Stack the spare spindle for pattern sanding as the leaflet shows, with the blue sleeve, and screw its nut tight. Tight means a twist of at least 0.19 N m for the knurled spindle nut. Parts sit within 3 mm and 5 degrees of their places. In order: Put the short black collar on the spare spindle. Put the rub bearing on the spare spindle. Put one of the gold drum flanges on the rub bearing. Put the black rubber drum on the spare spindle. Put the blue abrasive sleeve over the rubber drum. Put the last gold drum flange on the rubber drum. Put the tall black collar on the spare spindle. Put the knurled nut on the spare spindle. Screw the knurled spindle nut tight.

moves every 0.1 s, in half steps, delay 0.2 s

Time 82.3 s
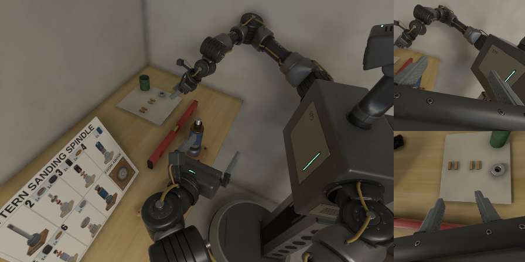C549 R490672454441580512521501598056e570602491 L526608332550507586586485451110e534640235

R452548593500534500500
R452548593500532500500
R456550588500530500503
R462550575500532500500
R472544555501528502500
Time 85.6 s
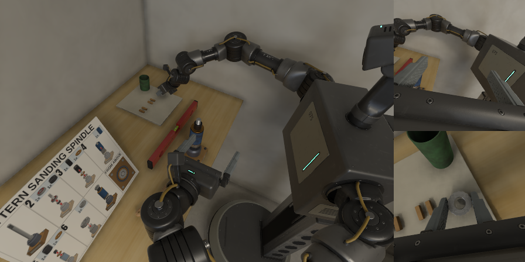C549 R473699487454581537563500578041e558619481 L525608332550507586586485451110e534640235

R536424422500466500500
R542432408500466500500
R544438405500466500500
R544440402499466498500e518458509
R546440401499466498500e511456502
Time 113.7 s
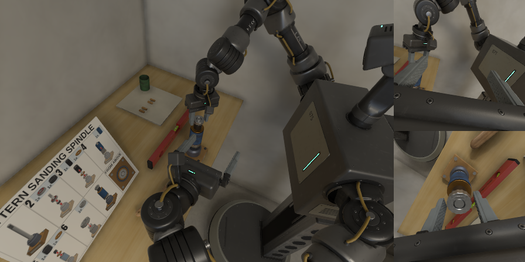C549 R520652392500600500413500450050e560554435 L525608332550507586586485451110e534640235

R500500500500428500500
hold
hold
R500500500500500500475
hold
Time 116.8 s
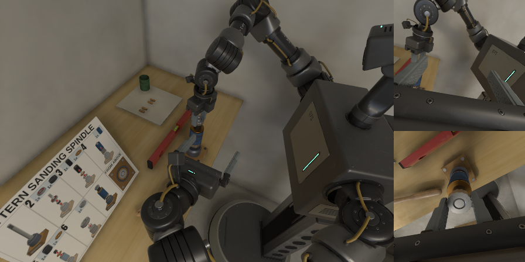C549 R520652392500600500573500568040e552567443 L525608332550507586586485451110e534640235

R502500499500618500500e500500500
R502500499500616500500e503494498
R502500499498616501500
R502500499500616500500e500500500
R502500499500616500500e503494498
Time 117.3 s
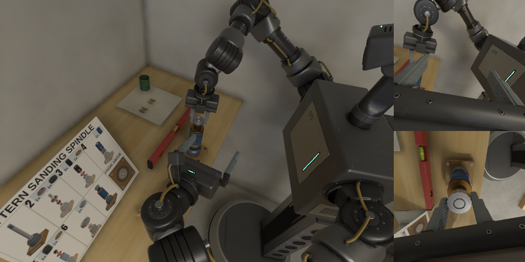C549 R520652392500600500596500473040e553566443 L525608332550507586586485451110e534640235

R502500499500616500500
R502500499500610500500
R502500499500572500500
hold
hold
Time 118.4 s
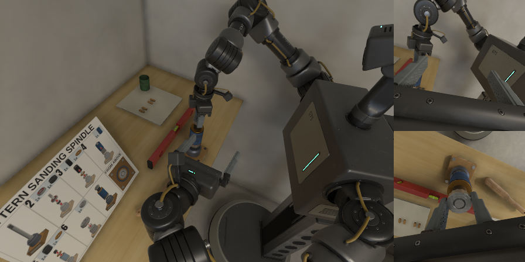C549 R520652392500600500517501401041e552568444 L525608332550507586586485451110e534640235

R500498500500476500500e506490498
R498498501500432500500
R498498501500398500500
R500500500500384500500e508482494
R500500500500384500500
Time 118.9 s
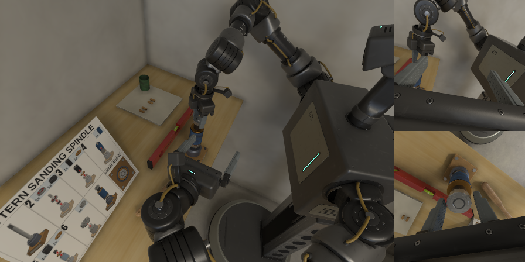C549 R520652392500600500545500411050e553567443 L526608332550507586586485451110e534640235

R500500500500384500500
R502500499500384500500e512482492
R501500502500382500500
R500498500500384500500
R500500500500384500500e510482490
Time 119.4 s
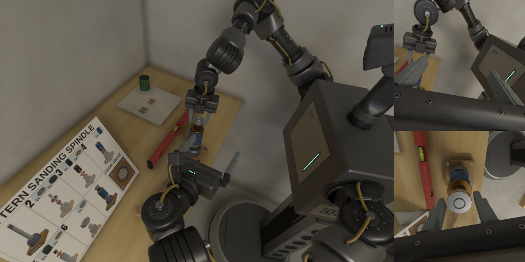C549 R520652392500600500600500491050e554563441 L525608332550507586586485451110e534640235

R500500500500386500500
R501500502500384500500
R502500499500382500500e511482488
R500498500500382500500
R500498500500384500500
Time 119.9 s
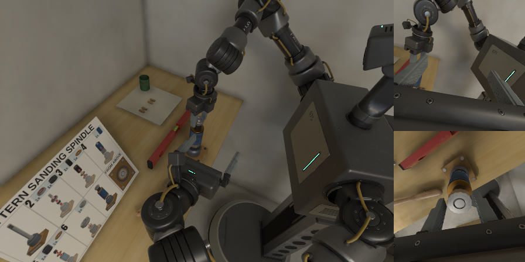C549 R520653392500600500560500580050e557559439 L526608332550507586586485451110e534640235

R500500500498384501500e513482487
R501500502500384500500
R501500502500384500500e505494494
R500498500500384500500
R500500500500384500500e499502503
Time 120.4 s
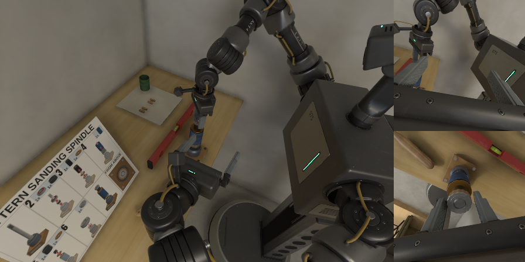C549 R520652392500600500464500593050e560554435 L526608332550507586586485451110e534640235

R500500500500384500500e498504504
R500500500500384500500
R500500500500382500500e500500500
R500498500500384500500
R502500499499386498500
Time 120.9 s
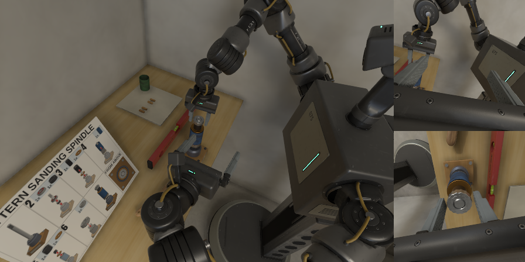C549 R520652392500600501402500517050e560554435 L525608332550507586586485451110e534640235

R500500500500384500500e499502503
R500500500500384500500
R500500500500382500500
R501500502500408500500
R501500502500450500500
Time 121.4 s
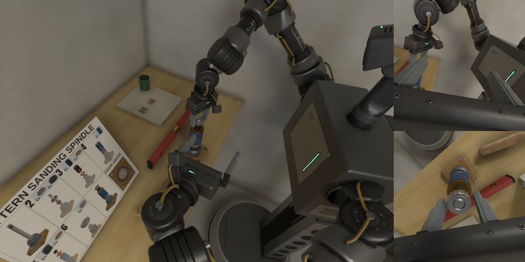C549 R520652392500600500433500426050e560554435 L526608332550507586586485451110e534640235

hold
R500500500
R500500500500502500475
hold
hold
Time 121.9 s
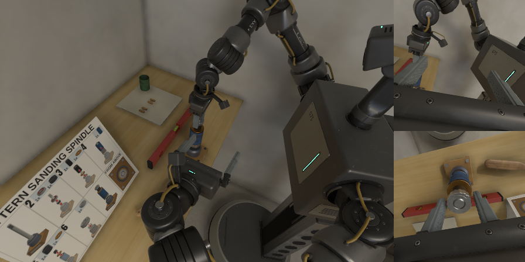C549 R520652392500600500460500408050e561552433 L526608332550507586586485451110e534640235

hold
hold
hold
R500500500500524500500
R500500500500568500500
R500500500500602500500
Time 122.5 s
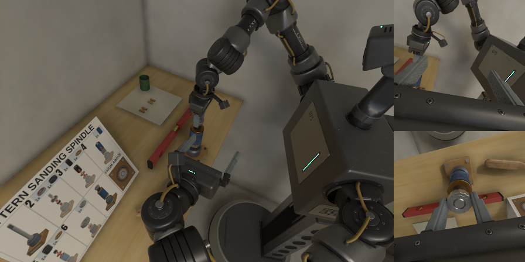C549 R520652392500600500459500409041e561552433 L526608332550507586586485451110e534640235

R500500500500614500500
R500500500500616500500e489514512
R500500500500616500500
R500500500500616500500
R500500500500618500500
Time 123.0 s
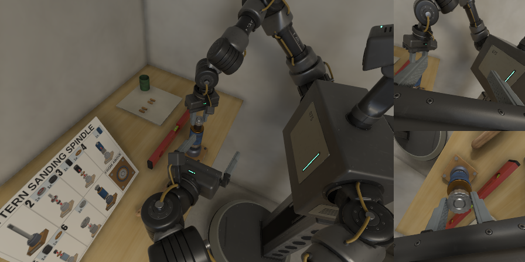C549 R520653392500600500406500465041e559556436 L525608332550507586586485451110e534640235

R502500499500616500500
R502500499500618500500e492514510
R502500499500616500500
R502500499500616500500
R502500499500616500500
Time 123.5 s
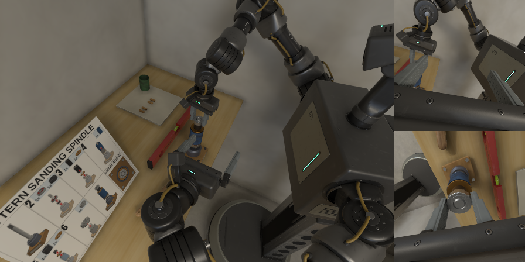C549 R520653392500600500421500562041e556560440 L525608332550507586586485451110e534640235

R502500499500616500500e491514508
R502500499500616500500
R502500499500616500500
R502500499500616500500
R502500499500616500500
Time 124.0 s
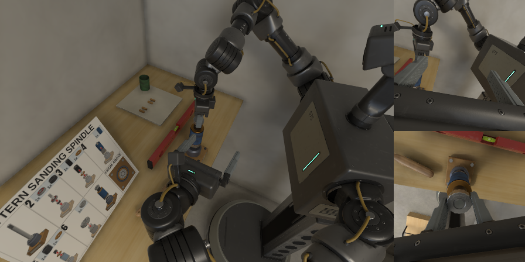C549 R520653392500600500511500599041e554564442 L525608332550507586586485451110e534640235

R502500499500616500500e502498499
R502500499500618500500e505492497
R501500497500616500500
R501500497500616500500e500498500
R501500497500616500500e503494498
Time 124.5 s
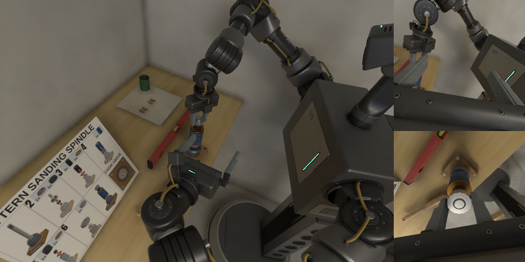C549 R520653393500600500591500542041e553566443 L526608332550507586586485451110e534640235

R501500497500616500500
R502500499500616500500e499504503
R502500499500616500500e503496501
R501500497500616500500
R500500500500618500500e495510503
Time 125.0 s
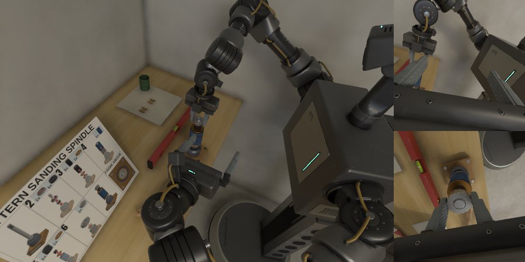C549 R520653393500600500584500446041e552567443 L525608332550507586586485451110e534640235

R499500498500592500500
R499500498500550500500
hold
hold
hold
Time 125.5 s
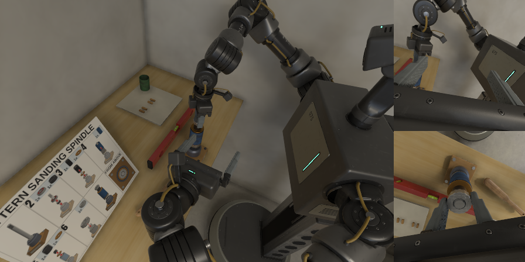C549 R520653392500600500517500401041e552568444 L526608332550507586586485451110e534640235

R500500500500500500514
R500500500500500500509
hold
hold
hold
hold
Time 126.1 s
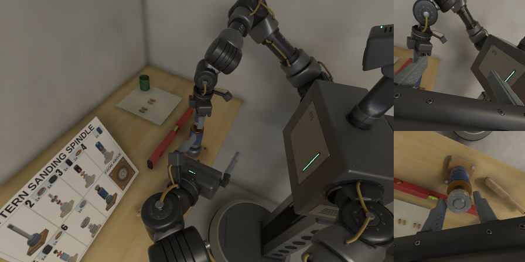C549 R520653392500600500516500401050e552568444 L526608332550507586586485451110e534640235

R502498499500476500500
R502498499498434501500
R500500500498400501500e509484496
R498500501500388500500
R500498500501386502500
R502500499500386500500
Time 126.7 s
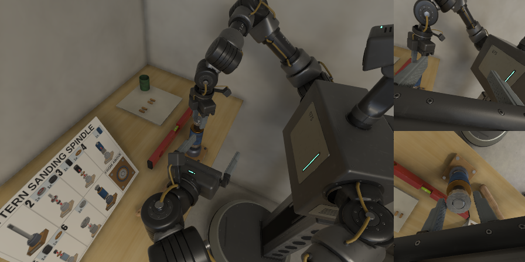C549 R520653392500600500553500415050e552567444 L525608332550507586586485451110e534640235

R500500500500388500500e509482492
R500500500500388500500
R501498502500386500500
R503500501500386500500e510482490
R500500500500386500500
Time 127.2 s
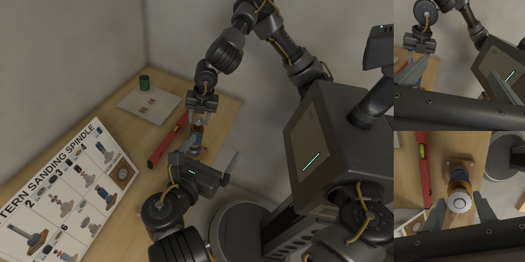C549 R520653392500600500600500497050e555563441 L525608332550507586586485451110e534640235

R500500500500386500500
R500498500498386501500e512482489
R500500500498386501500
R500500500500386500500
R500500500500386500500
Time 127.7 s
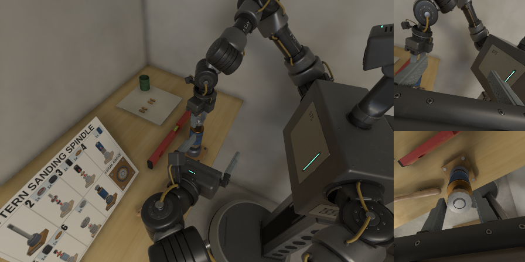C549 R520653392500600500557500582050e557559439 L526608332550507586586485451110e534640235

R500498500500388500500e513482484
R501498502500386500500
R503500501500386500500e505492494
R500500500498388501500
R498500501498388501500
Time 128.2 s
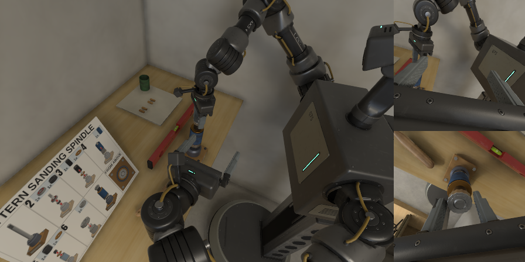C549 R520653392501600500461500592050e560554435 L525609332550507586586485451110e534640235

R498500501500386500500e498502501
R500500500500386500500
R502500499500388500500e498500501
R500498500500386500500e500500500
R501500502500386500500
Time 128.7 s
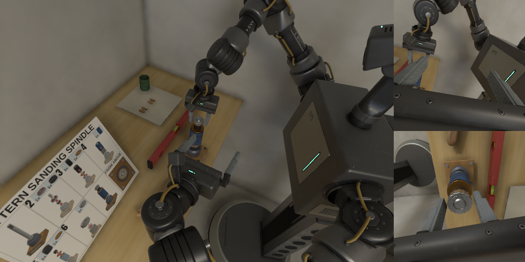C549 R520653392500600500402500518050e560554435 L526608332550507586586485451110e534640235

R501500502500410500500e500502500
R500500500500452500500
R500500500
hold
R500500500500502500475
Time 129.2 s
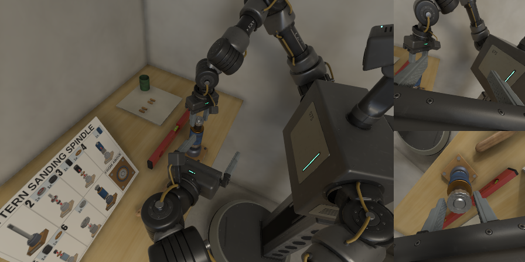C549 R520653392500600500419500442050e560554435 L526608332550507586586485451110e534640235

hold
hold
hold
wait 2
R500500500500544500500
R500500500500588500500
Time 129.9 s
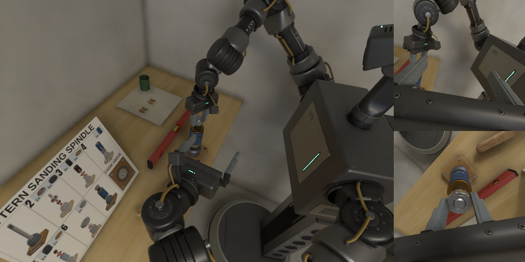C549 R520653392500600500419500442041e560554435 L526608332550507586586485451110e534640235

R500500500500610500500
R500500500500612500500
R500500500500614500500e491514511
R500500500500614500500
R502500499500614500500
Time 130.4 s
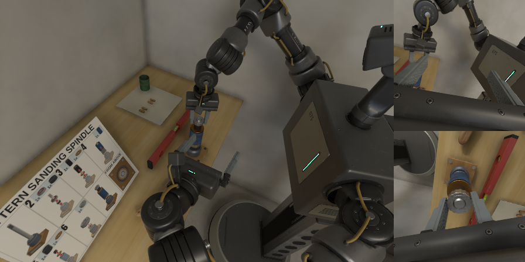C549 R520653392500600500400500505041e558558438 L526608332550507586586485451110e534640235

R502500499500614500500
R502500499500612500500
R502500499500612500500e493514507
R502500499500614500500
R502500499500614500500
